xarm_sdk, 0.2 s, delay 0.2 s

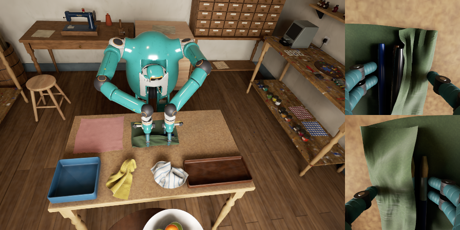R 507 -62 21, 0 0 -100, -100 0 0, 78, tips 0 -47 145, 12 47 147, -12 47 147. L 507 63 20, 0 -2 -100, 100 1 0, 77, tips 0 47 146, 12 -47 147, -12 -47 146. Base. Camera 1316 -81 1000, -71 14 -69, 13 99 7
right.set_servo_cartesian([506.6, -62.2, 21.2, -179.9, 0.2, -90.3])
right.set_gripper_position(523)
right.move_thumb(0.0, -47.4, 145.5)
right.move_index(11.5, 47.1, 146.5)
right.move_middle(-11.5, 47.3, 146.7)
left.set_servo_cartesian([506.5, 62.8, 20.2, -180.0, 1.2, 90.6])
left.set_gripper_position(516)
left.move_thumb(0.0, 46.8, 145.6)
left.move_index(11.5, -47.1, 146.6)
left.move_middle(-11.5, -46.6, 146.5)
base.move(0.0, 0.0, 0.0)

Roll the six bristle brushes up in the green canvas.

right.set_servo_cartesian([509.3, -62.8, 21.0, -179.8, 0.1, -90.3])
right.set_gripper_position(466)
right.move_thumb(0.0, -43.5, 145.6)
right.move_index(11.5, 40.9, 146.5)
right.move_middle(-11.5, 41.1, 146.7)
left.set_servo_cartesian([509.1, 63.1, 20.0, -180.0, 1.2, 90.6])
left.set_gripper_position(484)
left.move_thumb(0.0, 45.8, 145.6)
left.move_index(11.5, -43.9, 146.6)
left.move_middle(-11.5, -42.6, 146.5)
base.move(-0.2, -0.2, 0.0)
